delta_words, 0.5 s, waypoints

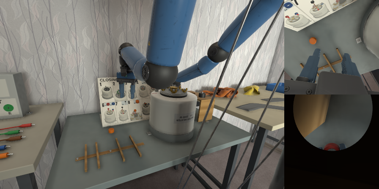R 253 364 915, 8 99 9, 74 0 -67, 34. L -73 194 663, 0 100 1, 97 0 -24, 47. Base. Camera 394, 1 27 96, 100 -2 0

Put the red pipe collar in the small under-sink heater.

R left 2 up 81 near 3 ccw 4 close 10 L up 70 B500500500
